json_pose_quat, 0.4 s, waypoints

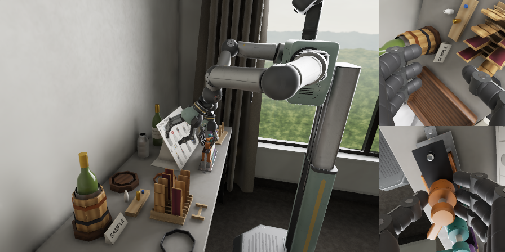R 485 -15 940, 1 0 -100, 97 -24 2, 30, tips 0 -24 145, 23 22 146, 0 23 147, -23 21 147. L 565 381 1132, 59 18 -79, -73 -30 -61, 48, tips 0 34 145, 23 -32 147, 0 -32 147, -23 -32 147. Base. Camera 298 1258 1533, 21 -91 -36, -97 -24 3
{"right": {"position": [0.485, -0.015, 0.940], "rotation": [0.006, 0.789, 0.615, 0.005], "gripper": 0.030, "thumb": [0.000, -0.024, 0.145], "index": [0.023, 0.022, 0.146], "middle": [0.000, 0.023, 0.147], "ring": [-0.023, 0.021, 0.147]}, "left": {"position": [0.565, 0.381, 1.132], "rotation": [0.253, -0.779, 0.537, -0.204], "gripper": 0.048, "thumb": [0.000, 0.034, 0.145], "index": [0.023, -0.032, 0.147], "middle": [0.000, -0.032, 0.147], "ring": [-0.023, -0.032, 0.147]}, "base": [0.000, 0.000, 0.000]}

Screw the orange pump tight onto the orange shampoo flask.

{"right": {"rotation": [0.006, 0.789, 0.614, 0.005], "gripper": 0.013, "thumb": [0.000, -0.008, 0.139], "index": [0.023, 0.015, 0.144], "middle": [0.000, 0.013, 0.143], "ring": [-0.023, 0.014, 0.144]}}
